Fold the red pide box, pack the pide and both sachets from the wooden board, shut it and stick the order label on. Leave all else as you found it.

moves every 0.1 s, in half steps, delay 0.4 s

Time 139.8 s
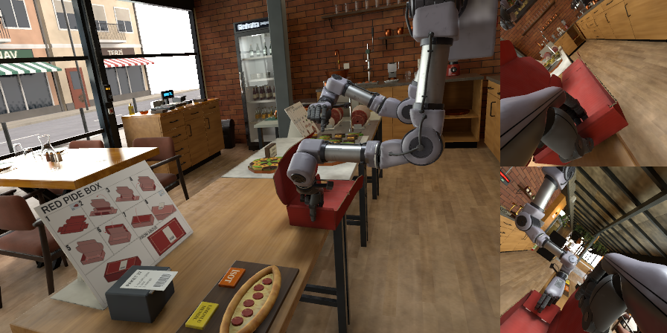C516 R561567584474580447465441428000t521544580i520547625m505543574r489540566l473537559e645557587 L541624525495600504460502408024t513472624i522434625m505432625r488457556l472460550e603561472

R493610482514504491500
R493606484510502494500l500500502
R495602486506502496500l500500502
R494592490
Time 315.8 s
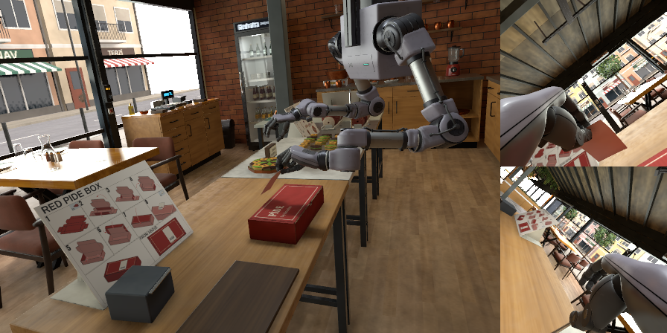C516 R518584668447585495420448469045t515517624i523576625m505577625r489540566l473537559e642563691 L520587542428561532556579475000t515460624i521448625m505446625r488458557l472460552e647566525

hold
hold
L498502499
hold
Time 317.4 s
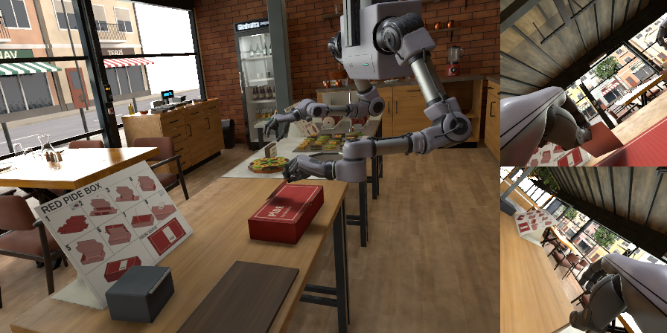C516 R518584668447584495420448469045t515517624i523576625m505577625r489540566l473537559e642564690 L524596543428561533555579474000t515460624i521449625m505446625r488458557l472460552e649565525

L518532491
L514532493
L512532495
L511530496
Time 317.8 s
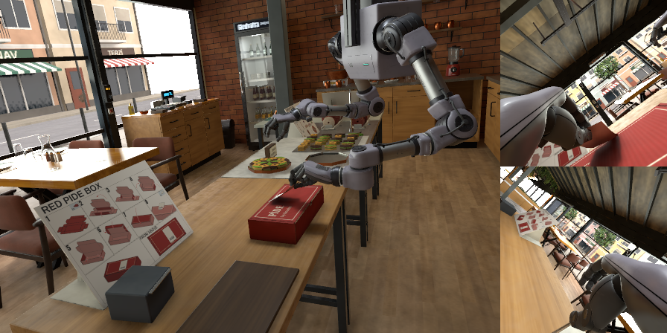C516 R518584668447584495420448469045t515517624i523576625m505577625r489540566l473537559e642564690 L529602541428561533555579474000t515460624i521449625m505446625r488458557l472460552e651563522

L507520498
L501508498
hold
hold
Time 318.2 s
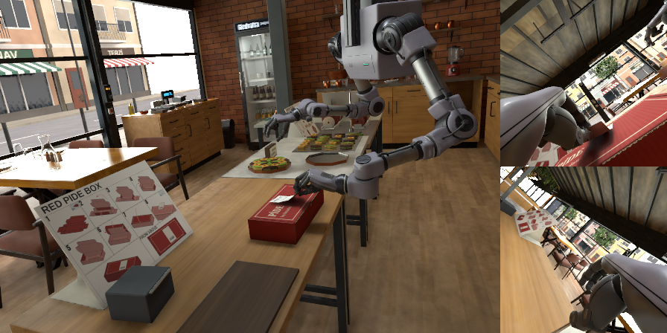C516 R518584668447584495420448469045t515517624i523576625m505577625r489540566l473537559e642564690 L532608539428561533555579474000t515460624i521449625m505446625r488458557l472460552e651563522

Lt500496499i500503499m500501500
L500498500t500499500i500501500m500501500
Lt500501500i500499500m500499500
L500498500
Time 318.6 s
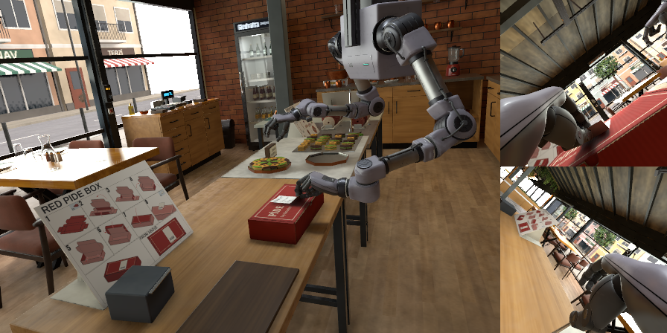C516 R518584668447584495420448469045t515517624i523576625m505577625r489540566l473537559e642564690 L532610539428561533555579474000t515460624i521449625m505446625r488458557l472460552e650564523

Lt500501500i500499500m500498500
Lt500501500i500498500m500498500
Lt500504500i500497500m500497500
Lt500508500i501491500m500493500r500501503l500501502
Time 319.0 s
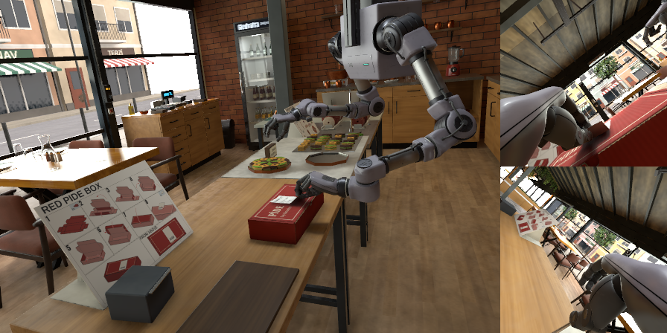C516 R518584668447584495420448469045t515517624i523576625m505577625r489540566l473537559e642564690 L532610539428561533555579474000t515461625i521449626m505446625r488458557l472460552e650564523

Lt500509499i501491500r500501505l500501504
Lt501508499r500501505l500501504
Lt501505499m500499500r500501505l500501504
Lr500501504l500501503
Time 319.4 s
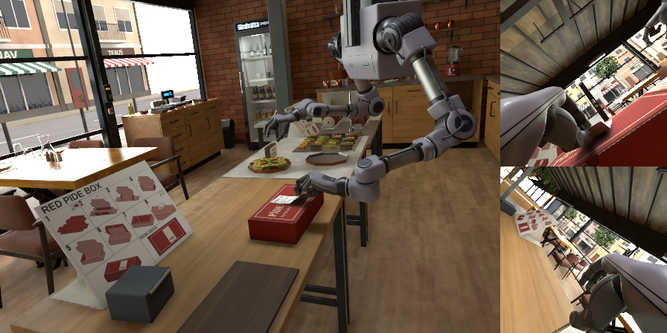C516 R518584668447584495420448469045t515517624i523576625m505577625r489540566l473537559e642564690 L532610539428561533555579474004t515463625i521446625m505443625r488458557l472460552e650563522

hold
Ll500501502
L502498501t500499501
hold
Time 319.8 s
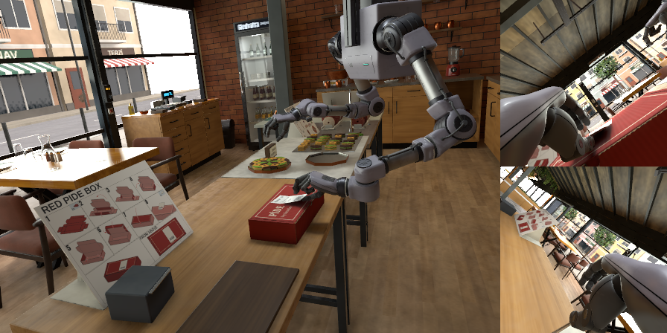C516 R518584668447584495420448469045t515517624i523576625m505577625r489540566l473537559e642564690 L532610539428561533555579474019t515472624i522438625m505437625r489460564l473462557e650564523

L504496498t500498501
L512496495t500497500
L523494488
L531492484t500498500
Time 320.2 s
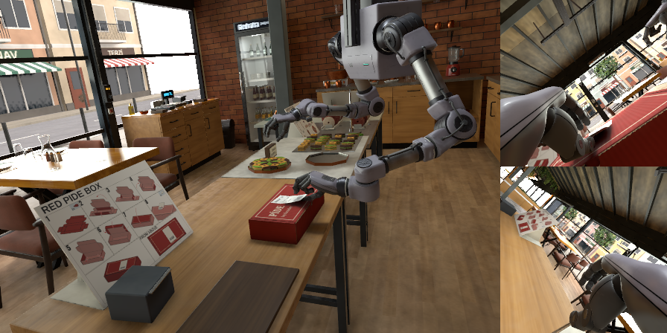C516 R518584668447584495420448469045t515517624i523576625m505577625r489540566l473537559e642564690 L532609539428561533555579474020t515472624i522438625m505437625r489460566l473463560e651564523

L531486484500500497500
L520478491499500494500
L508472496495502491500
L495480503492502485500
